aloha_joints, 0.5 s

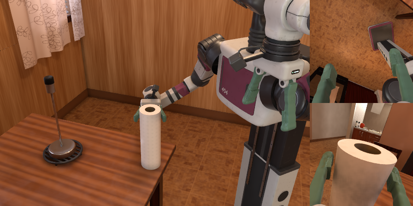R joints -23 42 84 -39 78 -117, 290 -283 985, 43 90 0, 90 -43 0, 100. L joints 16 144 104 -34 94 -167, 271 287 1325, 0 0 -100, 0 -100 0, 100. Torso joints 824. Camera 703 684 1652, -36 -79 -49, -91 41 -1
[0.286, 2.514, 1.818, -0.591, 1.640, -2.913, 1.00, -0.407, 0.725, 1.460, -0.677, 1.365, -2.050, 1.00, 0.824]

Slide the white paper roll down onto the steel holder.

[0.286, 2.514, 1.818, -0.592, 1.640, -2.913, 1.00, -0.407, 0.724, 1.461, -0.678, 1.364, -2.049, 0.78, 0.824]
